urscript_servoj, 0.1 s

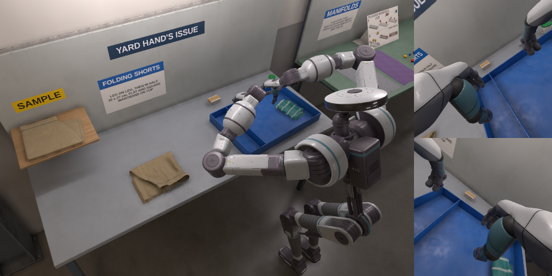R joints 137 48 -106 124 -118 71 -100, 679 -106 1034, 1 0 -100, 100 6 1, 68, tips 21 14 153, 30 102 155, 6 102 155. L joints 92 42 -52 124 48 -99 59, 682 108 1036, 0 -1 -100, -100 7 0, 68, tips 21 -14 153, 30 -102 155, 5 -102 155. Torso joints 417. Base. Camera -341 1152 2328, 54 -41 -73, -59 -81 2
servoj([2.3965, 0.8363, -1.8565, 2.1681, -2.0681, 1.2450, -1.7533]) # right
rq_move(109) # right
set_thumb([0.021, 0.014, 0.153]) # right
set_index([0.030, 0.102, 0.155]) # right
set_middle([0.006, 0.102, 0.155]) # right
servoj([1.6055, 0.7356, -0.9157, 2.1560, 0.8458, -1.7206, 1.0218]) # left
rq_move(109) # left
set_thumb([0.021, -0.014, 0.153]) # left
set_index([0.030, -0.102, 0.155]) # left
set_middle([0.005, -0.102, 0.155]) # left
set_torso([0.417])
set_base([0.000, 0.000, 0.0000])

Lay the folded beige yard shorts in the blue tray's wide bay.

servoj([2.3965, 0.8354, -1.8564, 2.1682, -2.0681, 1.2457, -1.7526]) # right
rq_move(108) # right
set_thumb([0.021, 0.013, 0.153]) # right
set_index([0.030, 0.103, 0.155]) # right
servoj([1.6050, 0.7365, -0.9152, 2.1563, 0.8463, -1.7200, 1.0216]) # left
set_base([0.002, 0.035, 0.0018])
